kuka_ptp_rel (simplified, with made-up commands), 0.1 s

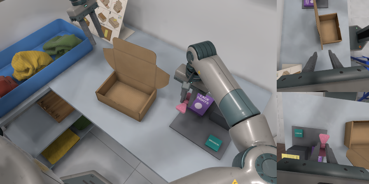R joints 103 44 -91 96 -81 97 -120, 625 -272 155, 0 0 -100, 13 99 0, 23. L joints 127 36 -122 83 -46 76 -53, 661 208 252, 0 -31 -95, -100 -3 1, 50. Torso joints 565. Base. Camera 157 -362 828, 49 34 -81, 54 -84 -3

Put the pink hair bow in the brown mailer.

R: PTP_REL {A1 -0.27, A2 -2.23, A3 -0.04, A4 0.91, A5 0.10, A6 -0.74, A7 1.39}
R: GRIP(0.9)
